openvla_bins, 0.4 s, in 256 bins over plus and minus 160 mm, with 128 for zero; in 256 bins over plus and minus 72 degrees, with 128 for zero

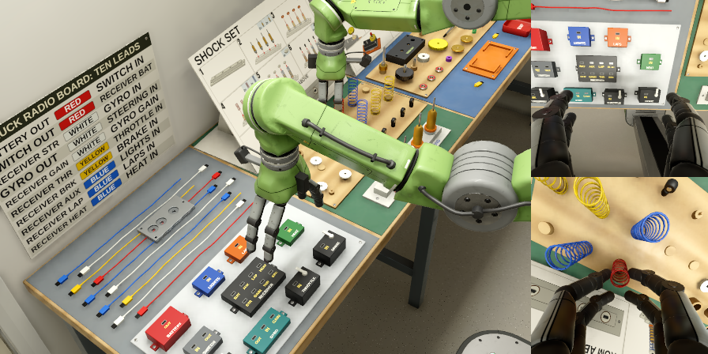R 161 -180 1426, 8 72 69, -13 69 -71, 21, tips 19 -18 146, 18 19 146, -18 14 145, -18 -16 145. L 36 80 1015, 9 72 69, 61 -58 54, 126, tips 18 74 147, 18 -74 147, -18 -74 147, -18 74 147. Base. Camera 910, -8 -72 -69

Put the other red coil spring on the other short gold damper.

127 125 125 128 128 128 10 128 131 128 128 123 126 128 124 127 128 132 126 128 128 128 128 128 128 255 128 128 128 128 128 128 128 128 128 128 128 128 128 128 128
